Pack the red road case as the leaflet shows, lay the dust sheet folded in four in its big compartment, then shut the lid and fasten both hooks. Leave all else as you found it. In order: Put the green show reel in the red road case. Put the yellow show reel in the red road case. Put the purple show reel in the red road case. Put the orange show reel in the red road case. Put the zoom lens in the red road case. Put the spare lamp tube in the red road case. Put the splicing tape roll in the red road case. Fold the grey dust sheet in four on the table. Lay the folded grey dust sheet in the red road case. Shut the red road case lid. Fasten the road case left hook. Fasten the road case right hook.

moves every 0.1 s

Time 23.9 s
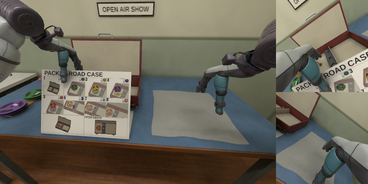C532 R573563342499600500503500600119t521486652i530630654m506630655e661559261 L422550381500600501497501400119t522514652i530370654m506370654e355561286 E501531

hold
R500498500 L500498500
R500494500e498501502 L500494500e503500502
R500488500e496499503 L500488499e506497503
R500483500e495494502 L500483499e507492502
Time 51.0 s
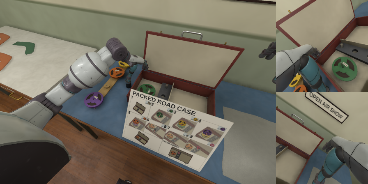C552 R617562327499600500540500592119t521486652i530630654m506630655e659571222 L500628393502600499429501430119t522524646i530360648m506360649e390614318 E523552

L462508543
L466509547501500500500
L475510551
L482511554501500501500
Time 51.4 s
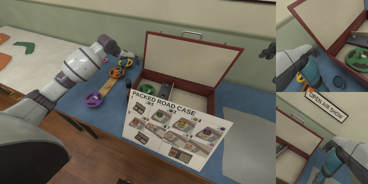C552 R617562327499600500540500592119t521486652i530630654m506630655e659571222 L487632412503600499429501430119t522524646i530360648m506360649e387610320 E523552

L487510556
L488508556
L488508556502500500500
L487507556
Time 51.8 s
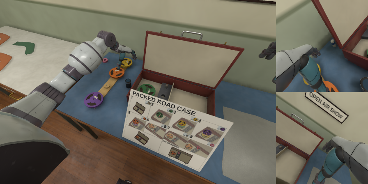C552 R617562327499600500540500592119t521486652i530630654m506630655e658570222 L481635435502600499428501430119t522524646i530360648m506360649e396607329 E523552

L486508556502500501500
L487509554502500501500
L490511546
L493513534
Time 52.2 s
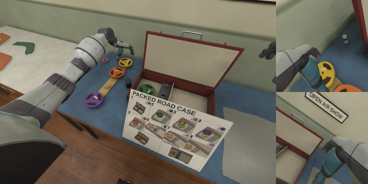C552 R617562327499600500540500592119t521486652i530630654m506630655e659570222 L476639456502600500428501430119t522524646i530360648m506360649e409602338 E523552

L496509518502500501500
L499503506
hold
hold
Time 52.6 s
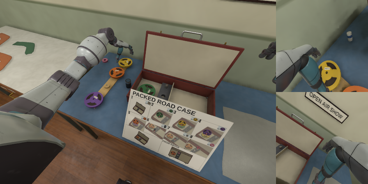C552 R617562327499600500540500592119t521486652i530630654m506630655e659570222 L475641461502600501428502430119t522524646i530360648m506360649e412601341 E523552

L501510500
L501519501
L501525500
L501523500
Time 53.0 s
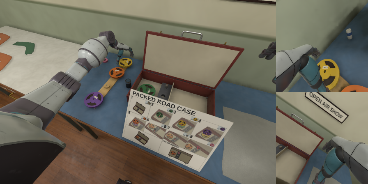C552 R617562327499600500540500592119t521486652i530630654m506630655e658570222 L475647461501600501428502430119t522524646i530360648m506360649e413602340 E523552

L501522500
L500519500501500500500
L500512500
hold
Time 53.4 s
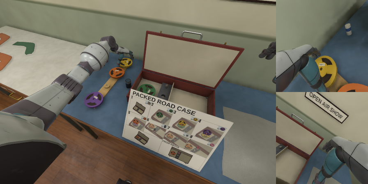C552 R617562327499600500540500592119t521486652i530630654m506630655e658570222 L475655461501600502428502430119t522524646i530360648m506360649e415605339 E523552

hold
hold
Lt500498501i500502501m500502501
Lt500494503i500505503m500505503
Lt500491505i500508505m500508505
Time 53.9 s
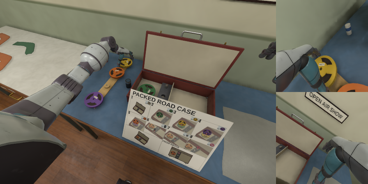C552 R617562327499600500540500592119t521486652i530630654m506630655e659570222 L475655461501600502428502430119t522521648i530363649m506363650e415605339 E523552

Lt500489506i500510506m500510505
Lt500490504i500511504m500511503
Lt500499500i500512502m500512501
Lt500502499i500501500m500511500
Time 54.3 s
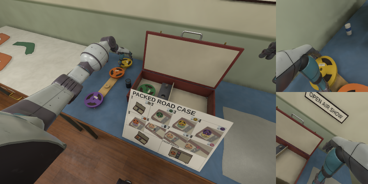C552 R617562328499600500540500592119t521486652i530630654m506630655e659570222 L475655461501600502428502430119t521519649i530373654m506375654e415605339 E523552

Lt500489504i500504501m500501500
Lt500471507i500510503m500504501
Lt500458508i499522505m500508501
L500500500t500456506i499528505m500515501
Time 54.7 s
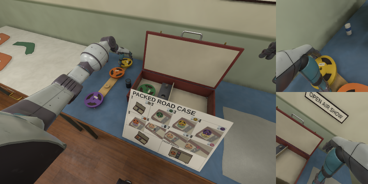C552 R617562328499600500540500592119t521486652i530630654m506630655e659570223 L475655461501600502428502430119t521513652i530371654m506372654e415605339 E523552

L500495500t501459505
L500489500t501460505
L500480500
L502474497
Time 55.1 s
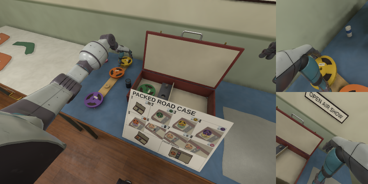C552 R617562327499600500540500592119t521486652i530630654m506630655e659570222 L475650461501600502428502430119t521513652i530371654m506373654e414604339 E523552

L507470486
L514471473
L519478460
L522484452
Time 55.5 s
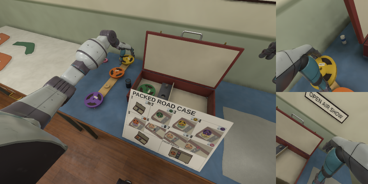C552 R617562327499600500540500592119t521486652i530630654m506630655e658570222 L481639449501600503428503430119t521513652i530371654m506373654e407605335 E523552

L523490447499501500500e475510480
L521490446
L516491445
L512491443
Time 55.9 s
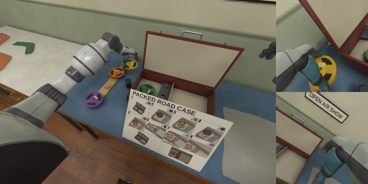C552 R617562327499600500540500592119t521486652i530630654m506630655e658570222 L488635426501600503428503431119t521513652i530371654m506373654e397609327 E523552

L512491443499501499500
L514491444
L522493447
L529494451
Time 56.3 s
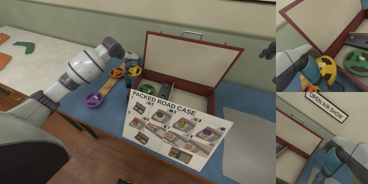C552 R617561327499600500540500592119t521486652i530630654m506630655e659570222 L496632404502600503427503431119t521513652i530371654m506373654e389612319 E523552

L536496454498501500500
L539496456
L540498458499501500500
L539500460
